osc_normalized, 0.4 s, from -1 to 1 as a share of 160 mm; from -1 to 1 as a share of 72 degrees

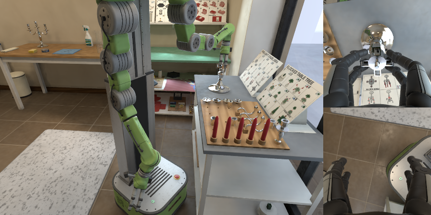R 170 -289 503, -20 -34 -92, -75 66 -8, 126, tips 18 -74 147, 18 74 147, -18 74 147, -18 -74 147. L 96 742 925, 0 0 -100, -45 89 0, 38, tips 18 27 147, 18 -27 147, -18 -27 147, -18 27 147. Base. Camera 701 -675 1379, -57 66 -49, 76 65 -1

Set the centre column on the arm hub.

[0.000, 0.000, 0.000, 0.000, 0.000, 0.000, -1.00, 0.000, 0.000, 0.000, 0.000, 0.000, 0.000, 0.000, 0.000, 0.000, 0.000, 0.000, 0.000, 0.001, -0.001, 0.121, 0.000, 0.000, 0.000, 0.41, 0.002, 0.008, 0.000, 0.000, -0.008, 0.000, 0.000, -0.007, -0.001, 0.000, 0.010, 0.000, 0.000, 0.000, 0.000]
